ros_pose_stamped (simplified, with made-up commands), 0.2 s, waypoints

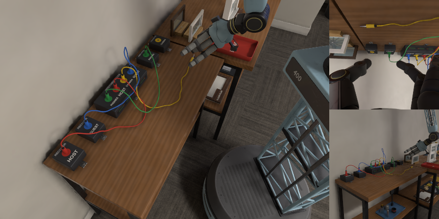R 326 -478 176, 58 -47 -67, 63 78 0, 68, tips 0 -47 172, 30 124 157, 0 45 175, -30 125 157. Base. Camera 641 334 856, -12 -58 -81, -98 20 0
pose: {position: {x: 0.3264, y: -0.4783, z: 0.1758}, orientation: {x: 0.305, y: 0.862, z: -0.135, w: 0.382}}
gripper: {position: 0.0678}
thumb: {thumb_x: 0.0000, thumb_y: -0.0465, thumb_z: 0.1722}
index: {index_x: 0.0303, index_y: 0.1244, index_z: 0.1573}
middle: {middle_x: 0.0000, middle_y: 0.0446, middle_z: 0.1750}
ring: {ring_x: -0.0303, ring_y: 0.1250, ring_z: 0.1567}
base: {forward: 0.0000, left: 0.0000, turn_left: 0.000}

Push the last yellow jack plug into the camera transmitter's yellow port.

pose: {position: {x: 0.3264, y: -0.4824, z: 0.1694}, orientation: {x: 0.271, y: 0.882, z: -0.139, w: 0.360}}
gripper: {position: 0.0597}
thumb: {thumb_x: 0.0000, thumb_y: -0.0415, thumb_z: 0.1652}
index: {index_x: 0.0303, index_y: 0.1242, index_z: 0.1576}
middle: {middle_x: 0.0000, middle_y: 0.0396, middle_z: 0.1680}
ring: {ring_x: -0.0303, ring_y: 0.1255, ring_z: 0.1566}
